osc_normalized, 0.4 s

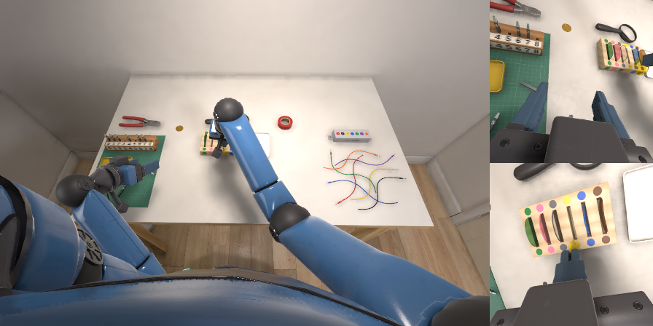R 563 161 890, 25 19 -95, 9 -98 -17, 2. L 411 378 930, 74 -15 -66, -2 -98 20, 65. Camera 97 11 1538, 52 8 -85, 16 -99 0

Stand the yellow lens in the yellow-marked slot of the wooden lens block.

[0.276, 0.035, -0.035, 0.000, 0.000, 0.000, 1.00, 0.001, 0.000, 0.000, 0.000, 0.000, 0.000, -0.39]
